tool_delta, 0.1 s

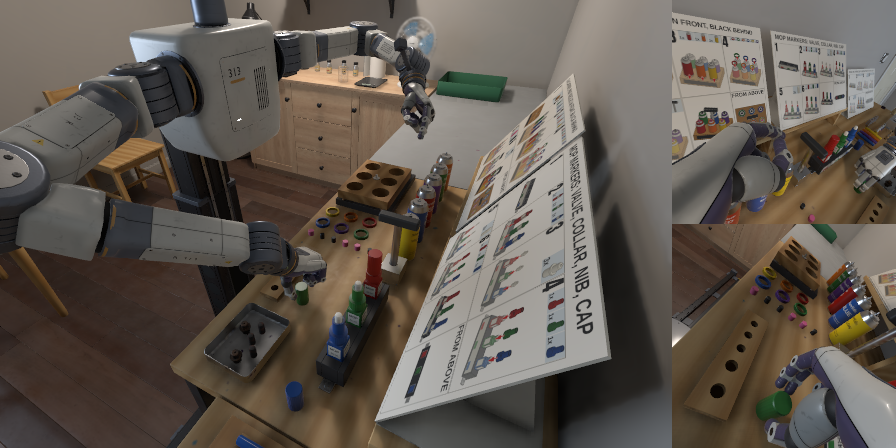R -79 557 514, 0 100 0, 57 0 82, 36, tips 15 21 124, 24 73 125, 6 72 125, -10 40 66, -21 39 59. L 159 317 805, -56 64 -52, -68 0 74, 0, tips 33 -78 95, 28 -110 121, 5 -40 64, -9 -38 59, -22 -37 55. Base. Camera 601, 0 60 80, 100 1 0

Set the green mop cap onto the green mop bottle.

R500500507500500500501t499500500i500500500m500500500r500500500l500500500 L500500500t500500500i500500500m500500500r500500499l500500500 B500500500
